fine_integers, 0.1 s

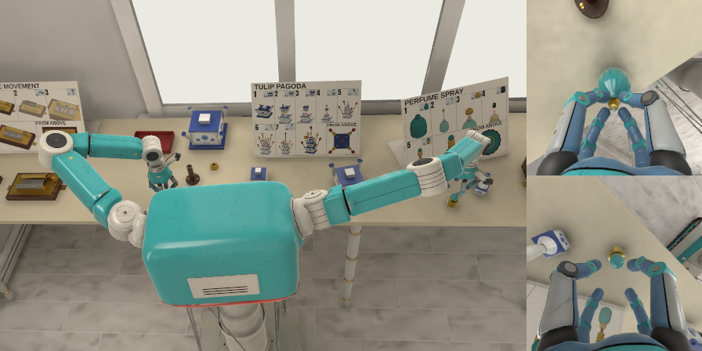R 271 -793 97, 2 1 -100, 18 98 1, 51, tips 0 -32 123, 32 0 123, 0 32 123, -32 0 123. L 347 239 100, -2 0 -100, 0 -100 0, 22, tips 0 18 122, 17 0 122, 0 -18 123, -17 0 122. Base. Camera -752 -167 1431, 65 3 -76, -4 -100 -7
27127,-79313,9662,2829,31122,149,5093,0,-3234,12315,3199,0,12310,0,3199,12309,-3200,0,12309,34709,23853,9957,-31366,-1,258,2182,0,1760,12235,1712,0,12224,0,-1763,12253,-1701,0,12227,0,0,0

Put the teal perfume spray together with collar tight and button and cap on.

27133,-79310,9655,2829,31125,148,5121,0,-3229,12319,3259,0,12327,0,3261,12326,-3260,0,12326,34713,23850,9966,-31367,1,254,2467,0,1929,12338,1870,0,12304,0,-1937,12333,-1877,0,12308,-11,0,-2
